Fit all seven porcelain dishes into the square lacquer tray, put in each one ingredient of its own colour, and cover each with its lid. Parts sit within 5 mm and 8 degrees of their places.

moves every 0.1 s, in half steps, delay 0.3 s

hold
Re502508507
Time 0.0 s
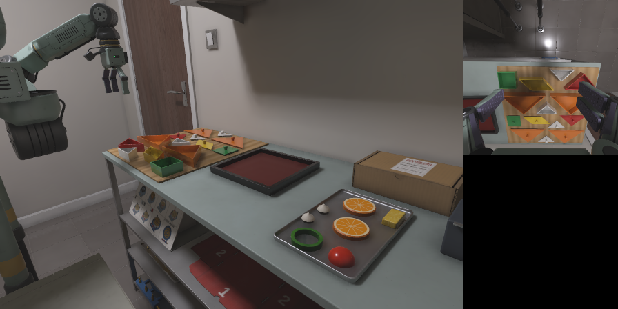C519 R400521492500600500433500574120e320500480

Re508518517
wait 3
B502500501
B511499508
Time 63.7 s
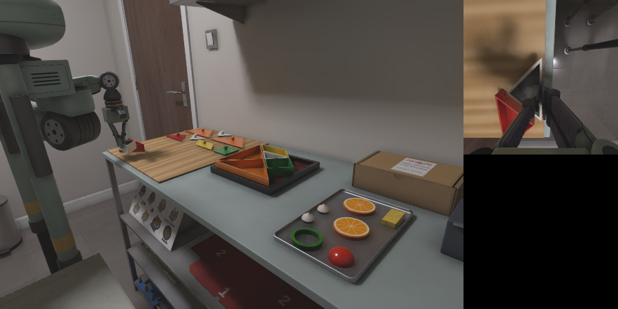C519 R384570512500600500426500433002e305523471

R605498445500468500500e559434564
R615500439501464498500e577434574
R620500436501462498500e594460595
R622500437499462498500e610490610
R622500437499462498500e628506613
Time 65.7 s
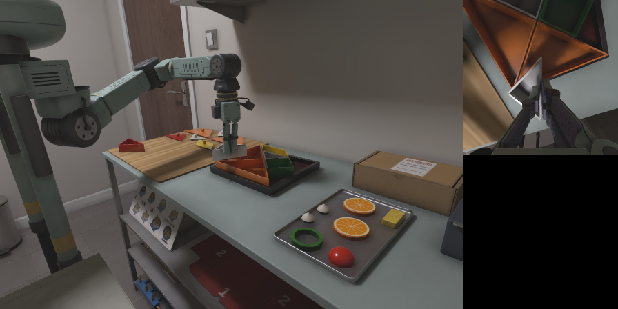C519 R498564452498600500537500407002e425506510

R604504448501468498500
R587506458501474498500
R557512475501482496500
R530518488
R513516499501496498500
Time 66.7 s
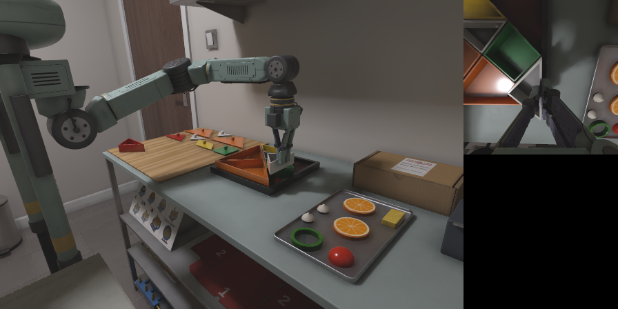C519 R533568433500600500569500428002e457508482

R500500500
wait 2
R500502500498500499500
R501506498
R501514498
R501522498
R499526502
R497526503
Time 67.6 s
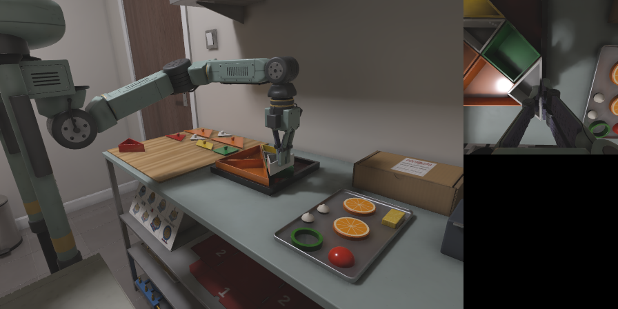C519 R533568433500600499569499427002e457509483

R497524503
R499524502
R500526500
R500524500
R500518500
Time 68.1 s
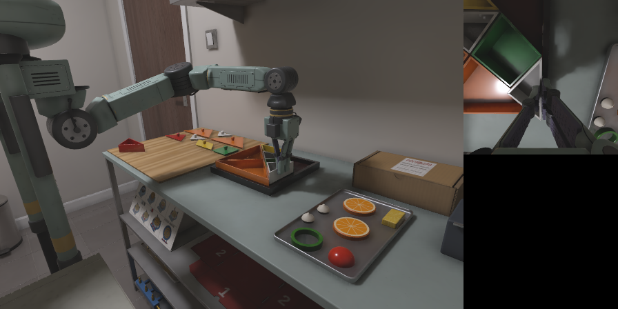C519 R533575434500600499569499427002e457512484

R502508501
hold
R500502500
hold
R500502500
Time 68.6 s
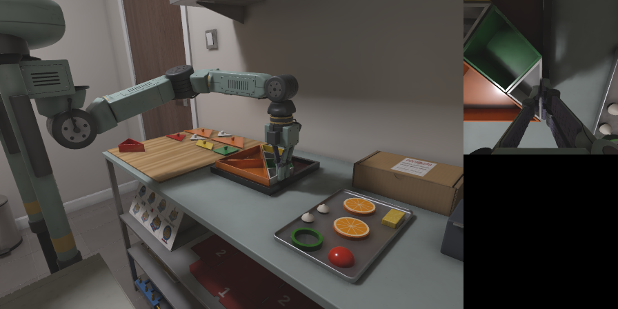C519 R533580434500600500569500427002e458514484

R500502500498500499510
hold
hold
hold
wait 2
R500494500
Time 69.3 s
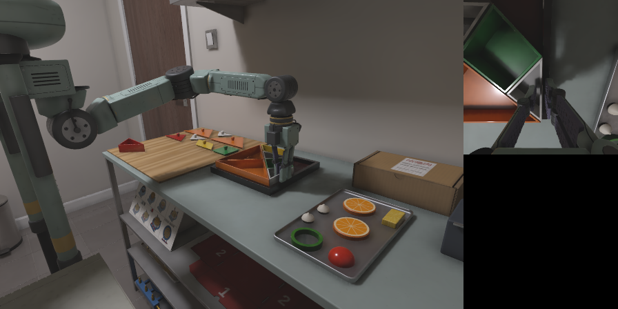C519 R533580434500600499569499427016e458514485

R500482500500500500508
R498462501
R490446506500502500500
R470446518502506501500
R449458533502508501500
R425478553499512502500
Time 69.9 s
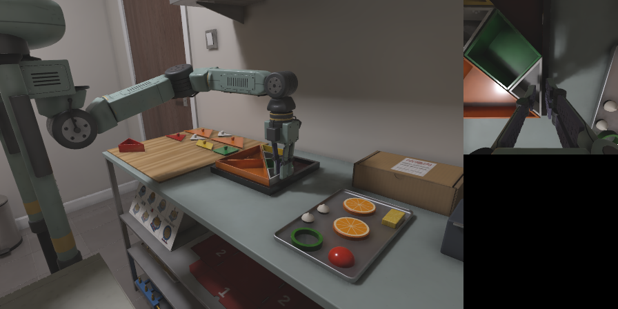C519 R533577434501600499569499427018e457513485

R407492565499514502500e417492578
R394500572499516502500
R391500571500518500500
R392500571499518502500
R392502571499516502500
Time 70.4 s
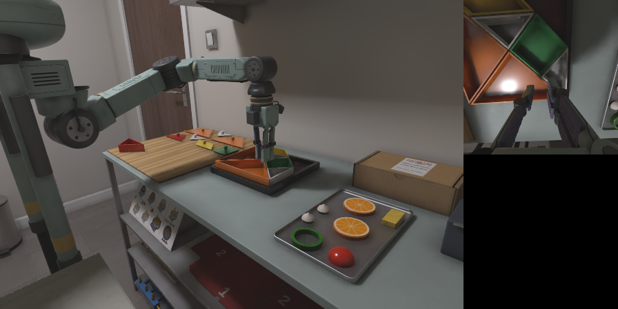C519 R518567444501600499563499422024e444506497

R392502571499516502500
R390500573499518502500
R388500574501518502500e373520539
R391502571501516502500
R392502571499516502500
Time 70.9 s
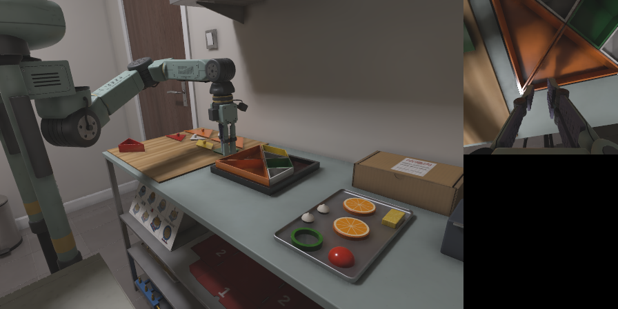C519 R490567462501600499550499413024e414506514

R390502573499518502500
R390500573499518502500
R390500573501518502500
R392500571501516502500
R390502573499516502500
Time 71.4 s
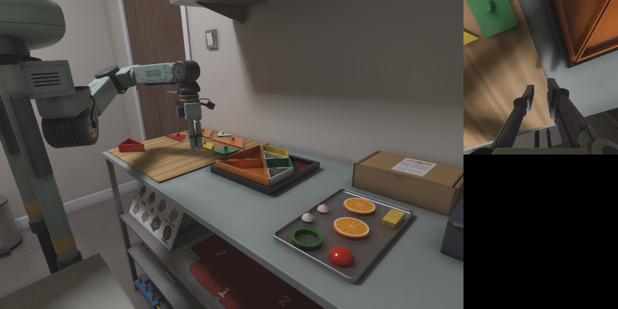C519 R461567481501600499536499407024e379512521

R392502573499518502500e375512444
R392502573501518502500e381508435
R390500573501516502500e390496425
R390500573499516502500e401498422
R390500573499518502500e416496422
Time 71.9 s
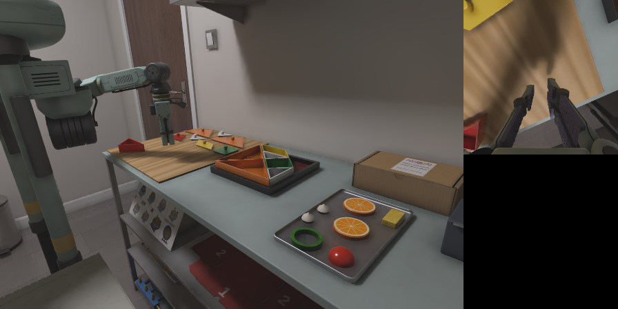C519 R433567500501600499521499402024e344520512

R392500571502518501500e430496424
R396500572502516501500e444502434
R397500571502516501500e455498439
R410504560499514502500e469484450
R431506547501510502500e481486465
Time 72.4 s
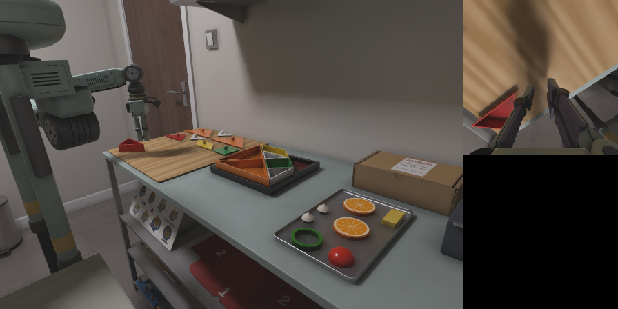C519 R407567517500600499507499400024e319520492

R456512529501506502500
R481516515502504501500
R494514507
R499508502
hold
